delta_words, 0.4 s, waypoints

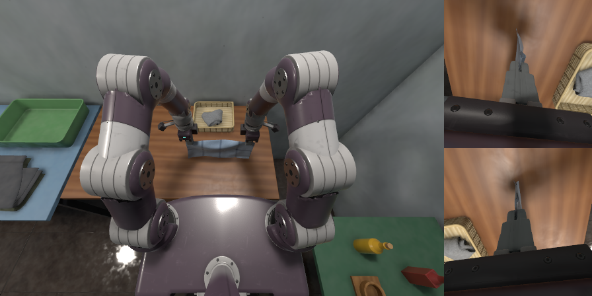R 120 665 410, 0 100 0, -1 0 -100, 2. L -145 665 414, 0 100 0, 2 0 100, 2. Base. Head 0 60. Camera 1641, 0 87 49, 100 0 0

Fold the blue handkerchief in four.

R up 13 away 4 ccw 1 open 3 L up 13 away 1 ccw 1 open 2 B500500500 E500499
